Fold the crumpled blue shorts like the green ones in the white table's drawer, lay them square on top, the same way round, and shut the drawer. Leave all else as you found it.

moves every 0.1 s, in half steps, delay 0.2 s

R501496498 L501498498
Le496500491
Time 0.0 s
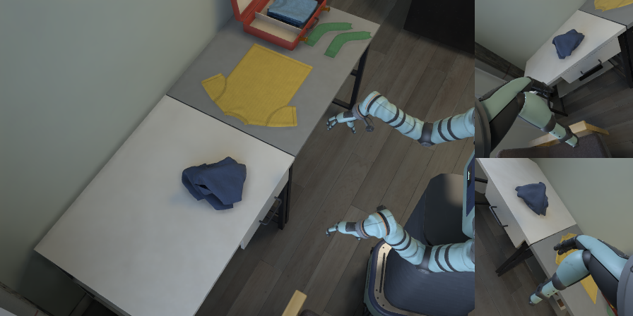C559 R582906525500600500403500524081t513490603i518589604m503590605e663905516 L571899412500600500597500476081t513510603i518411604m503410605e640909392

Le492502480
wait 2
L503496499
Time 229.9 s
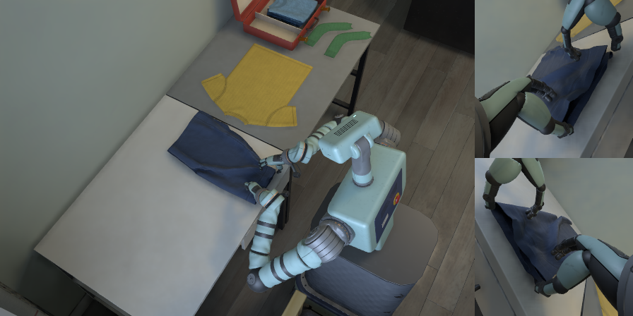C559 R511951506482598504404482520057t512504604i518574605m503574605e589937551 L494951478489598514562518423057t513496605i518426606m504426605e499937385

R503508499499500497500 L502508501
hold
R500498500 L503498499501500498500
hold
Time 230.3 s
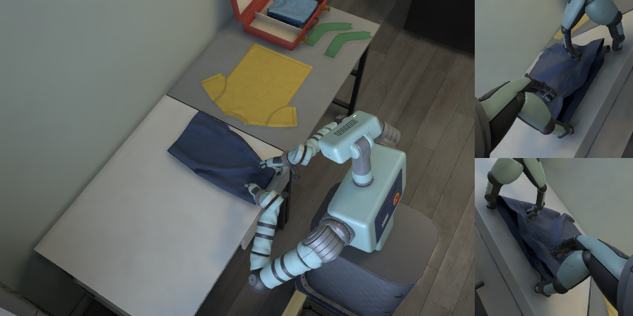C559 R511953506484599503403483520057t512504604i518574605m503574605e590938550 L494953478489598514561518423057t513496605i518426606m504426605e499938385

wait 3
R501498498t501501501
R501500498 L502500501
hold
Ri500499500 Lt500496500i500504500m500504500
Rt501509500i500493500m500497500 Lt501492500i500505500m500503500
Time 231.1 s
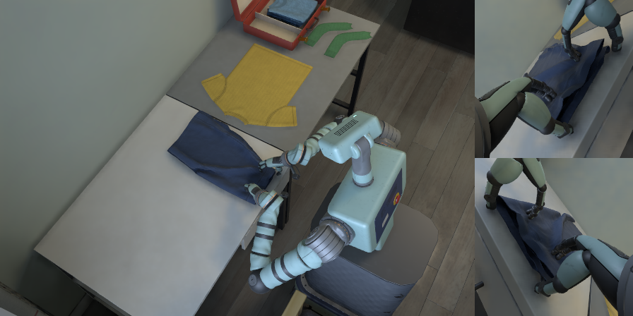C559 R511953505484599503403483520057t512504605i518574605m503574605e590938550 L494953478490599514562517423057t512495605i518426606m504426605e499938384

Rt502521498i499486499m500493499 Lt502480498i500512499m500507499
Rt503533493i499479497m500489498 L500498500t502468493i499519497m500511498
Rt500496499i500503500m500499500 Lt500504500i500498500m500499500
Rt499484501 Lm500496501
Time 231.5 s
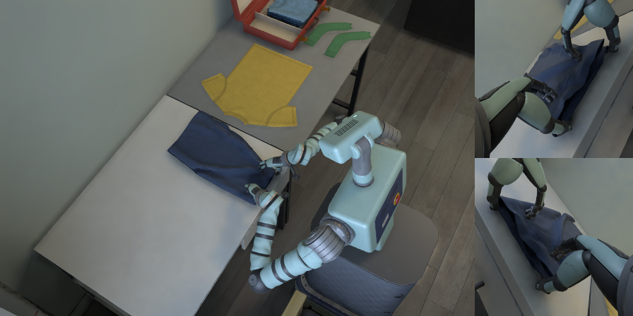C559 R511954505484599503403484520036t513518604i517564605m503570605e590938550 L494954478490599514562517423036t513483604i518435605m504432605e500938384

Rt499479502i501514501
Rt499492501i500505501
Rt500496500i500501500 Lt500506500
R502500501t500497500 Lt500505500
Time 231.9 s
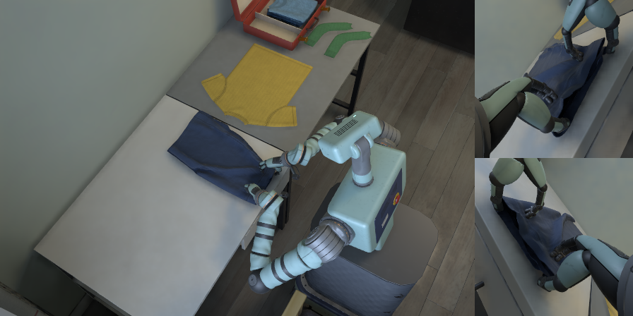C559 R511954505484599503403483520048t513510604i518571605m503570605e590938550 L494953478490598514562517423045t513488604i518431605m504430605e500938384

Ri500499500 L503500499
hold
Rt499500500i500499500m500499500 Lt500499500i500501500
Rt500509500i500494500m500497500 L500500500t501487499i500508499m500504499
Rt501520497i500487498m500494499 Lt502476496i500515498m500508499
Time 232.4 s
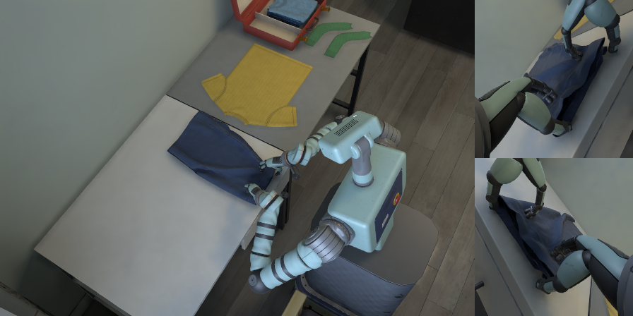C559 R511954506484599503403483520048t513509604i518570605m503570605e590938550 L494953478490598514562517423049t513491604i518430605m504430605e500938384

Rt502531492i500481496m500490498 Lt502469492i499520496m500512498
Rt499496500i500502500m500499500 Lt501480494i500514497m500510498
R501498498t499485503i500509502m500502501 L503498499t500495499i500506499m500507499
Rt498478504i500512502 Lt499505503i500500501m500504500
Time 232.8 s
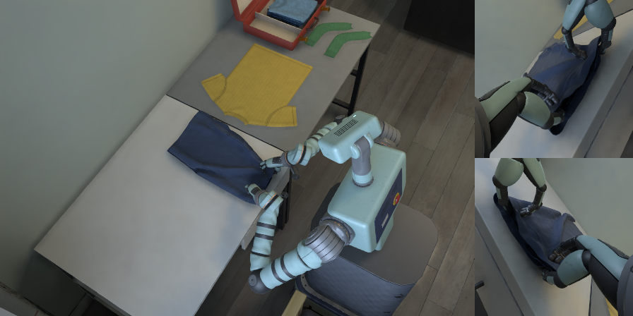C559 R511954506484599503403483520017t514530601i518557603m503563604e590938550 L493954478490599514562517423006t514464599i517449602m504441603e500938384

Rt500491501i500505501 Lt499507503i500498501m500502501
R503502499t500494500i500501500 Lt499506503i500498501
Rt500495500i500499500 L500500500t499505502i500498501m500501501
Lt500504502
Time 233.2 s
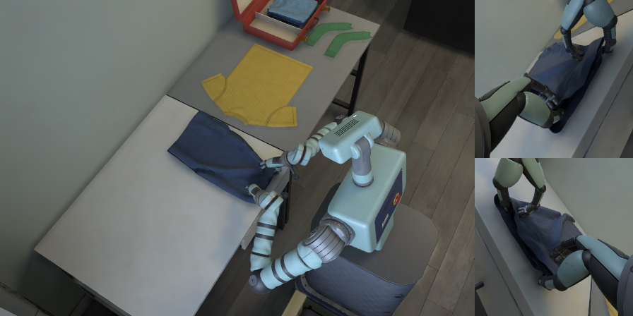C559 R511954506483599503403483520039t513515604i518568606m503566605e590938550 L494954478490598514562517423011t513470602i517448603m504444604e500938384

R502500501t500494501i500499500 Lt500503501i500498501
hold
Rt500494501 L502500501
R503502499 Lt500503501
Rt499494500
Rt500499500i500498500m500499500 Lt500503501i500498501m500499501
R501500498t500508499i500494499m500498500 Lt500506501i500495501m500497501
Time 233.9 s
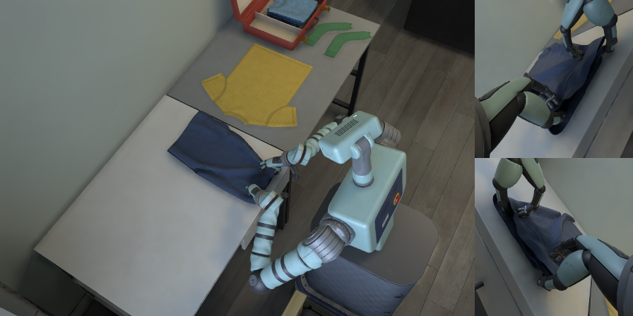C559 R511954506484599503403483520040t513513605i518566606m503566605e590938550 L494954478490598514562517423015t513473604i517447604m504445605e500938384

Rt501520496i500487498m500494499 Lt500509501i500493501m500494501
Rt503531490i499481495m500490497 Lt500510501i500493501m500494500
R502498501t502520494i499487497m500491498 L503500499t500511501i501494500m500495500
R503498499t500504500i500496500m500495500 Lt500512501i501495500m500496500
Rt499494503i500500501m500499501 L503500499t500512501
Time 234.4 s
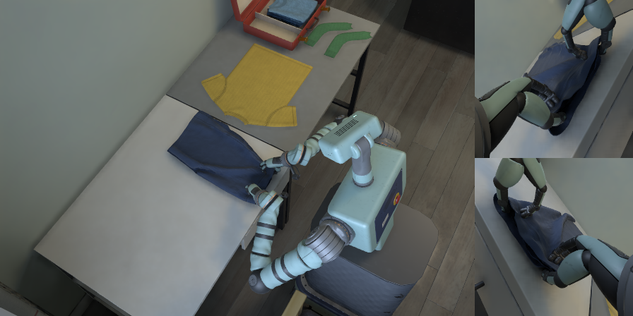C559 R511954506484599503403483520007t514535600i517552603m503558603e590938550 L493954478490598514562517423024t513476604i517440606m504439605e500938384

R501500498t499494503m500498501 Lt500511501
R500500500t499495502i500500501 L501500498t500511501i500501500m499500500
Ri500501501 Lm500501500
Rt500498501 Lt500510501
